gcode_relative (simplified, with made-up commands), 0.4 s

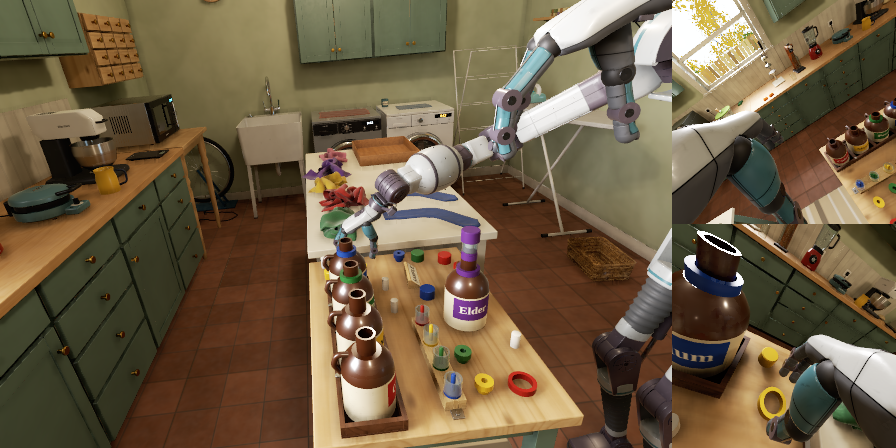R 838 -315 28, 0 0 -100, 98 -17 0, 70, tips 22 12 154, 34 103 155, 9 103 155. L 650 378 550, 0 -1 -100, -100 0 0, 119, tips 22 14 152, 30 -130 154, 6 -130 154. Camera 925 804 664, -2 -91 -42, -100 6 -8

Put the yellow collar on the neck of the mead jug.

T1 G91 G1 X2.8 Y0.2 Z-29.7 A0.0 B0.0 C0.0 S56.6
T1 M100 (thumb) 0.2 5.4 0.0
T1 M100 (index) 0.0 -6.8 0.0
T1 M100 (middle) 0.0 -6.7 0.0
T2 G91 G1 X0.0 Y0.1 Z0.0
